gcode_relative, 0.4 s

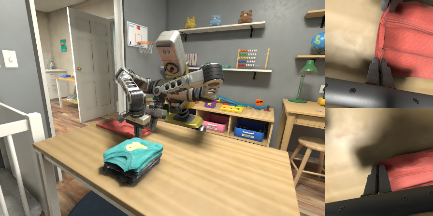R 459 26 796, -16 -8 -98, -1 -100 8, 4. L 345 23 797, 26 -9 -96, -3 -100 9, 4. Base. Camera 1019 515 1143, -82 -52 -26, -54 84 2

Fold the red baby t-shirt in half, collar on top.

T1 G91 G1 X0.3 Y2.3 Z2.6 A0.0 B0.0 C0.0 S5.4
T2 G91 G1 X0.3 Y2.2 Z2.7 A0.0 B0.0 C0.0 S5.2
